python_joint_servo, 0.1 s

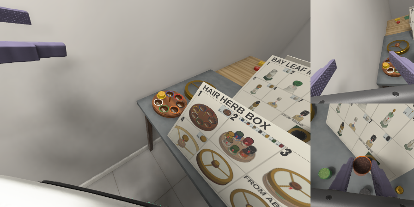R joints 107 103 -97 112 -100 64 16, 447 -540 198, 59 -6 -81, -10 -99 0, 42. L joints 25 60 49 144 -84 94 10, 360 294 449, 88 -38 -29, -45 -85 -25, 128. Torso joints 401. Base. Camera 148 14 519, 66 12 -74, 18 -98 0
right.servo_j([1.859, 1.806, -1.701, 1.951, -1.744, 1.125, 0.275])
right.gripper.move(0.042)
left.servo_j([0.436, 1.044, 0.863, 2.508, -1.463, 1.637, 0.175])
left.gripper.move(0.128)
torso.move(0.401)
base.move(0.000, 0.000, 0.000)

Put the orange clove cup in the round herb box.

right.servo_j([1.823, 1.668, -1.684, 2.024, -1.837, 1.150, 0.537])
right.gripper.move(0.032)
left.servo_j([0.436, 1.043, 0.864, 2.508, -1.463, 1.637, 0.174])
